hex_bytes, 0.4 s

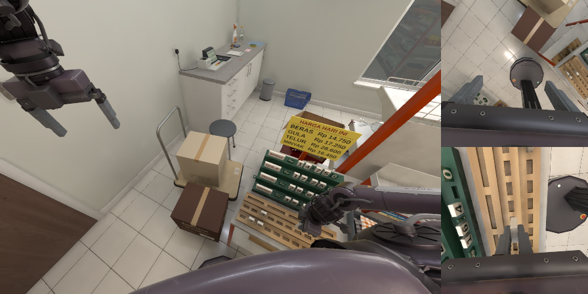R 352 700 173, 0 100 0, -45 0 -89, 11. L -321 233 276, 0 100 0, 97 0 24, 110. Base. Head -14 48. Camera 829, 0 74 67, 100 0 0

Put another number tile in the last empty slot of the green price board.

9E941377B800800800FFF805805801800800800000800800800800800
